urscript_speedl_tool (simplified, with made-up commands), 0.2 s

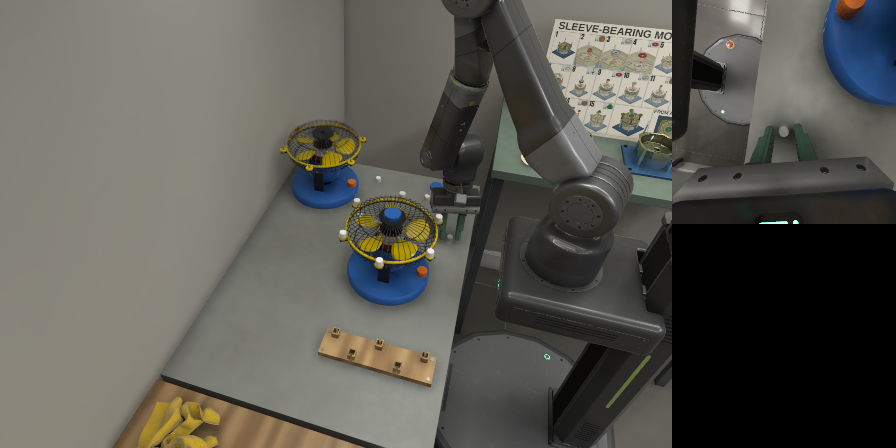R 269 845 837, -2 98 -21, -100 -1 6, 28. Base. Camera 862, -1 69 72, 100 2 0

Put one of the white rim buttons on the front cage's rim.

speedl(in_tool([0.002, 0.001, -0.001, 0.00, 0.00, 0.00]), a=5)
rq_move(255)
set_base([0.000, 0.000, 0.00])
